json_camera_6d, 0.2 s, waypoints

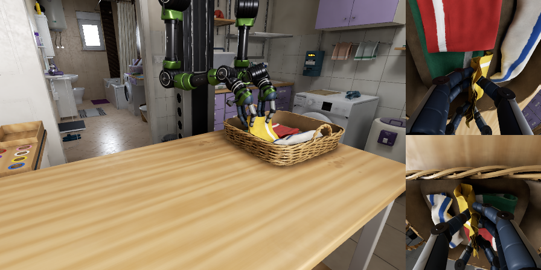R 204 -52 915, 28 93 25, -51 -8 86, 0, tips 0 -7 147, 12 6 148, -12 6 149. L 291 -71 964, -1 100 8, 51 7 -86, 0, tips 0 7 147, 12 -7 148, -12 -9 148. Base. Camera 1263, 0 -93 -36
{"right": {"position": [0.204, -0.052, 0.915], "rotation": [-0.813, 0.369, -0.451, -0.510, -0.077, 0.857], "gripper": 0.000, "thumb": [0.000, -0.007, 0.147], "index": [0.012, 0.006, 0.148], "middle": [-0.012, 0.006, 0.149]}, "left": {"position": [0.291, -0.071, 0.964], "rotation": [0.862, -0.031, 0.506, 0.507, 0.071, -0.859], "gripper": 0.000, "thumb": [0.000, 0.007, 0.147], "index": [0.012, -0.007, 0.148], "middle": [-0.012, -0.009, 0.148]}, "base": [0.000, 0.000, 0.000]}

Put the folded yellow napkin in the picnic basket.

{"right": {"position": [0.197, -0.045, 0.928], "rotation": [-0.811, 0.371, -0.454, -0.506, -0.053, 0.861], "gripper": 0.000, "thumb": [0.000, 0.012, 0.137], "index": [0.012, -0.008, 0.141], "middle": [-0.012, -0.010, 0.141]}, "left": {"position": [0.285, -0.065, 0.977], "rotation": [0.864, -0.032, 0.502, 0.503, 0.048, -0.863], "gripper": 0.000, "thumb": [0.000, -0.013, 0.136], "index": [0.012, 0.008, 0.141], "middle": [-0.012, 0.006, 0.141]}, "base": [0.000, 0.000, 0.000]}
